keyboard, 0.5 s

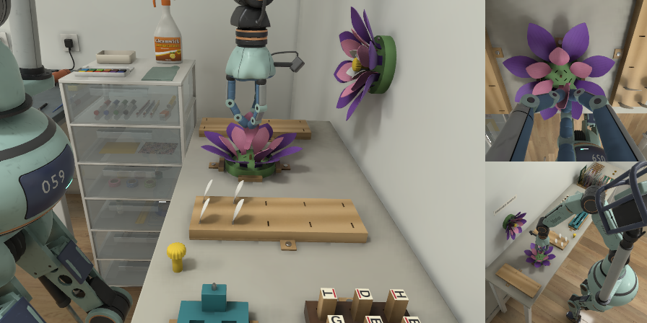R 21 252 702, 1 100 -1, -49 0 -87, 1, tips 0 -10 146, 7 4 147, -6 4 146. Base. Camera 365, 1 44 90, 100 -3 0

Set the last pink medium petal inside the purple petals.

> f18 w1 x1
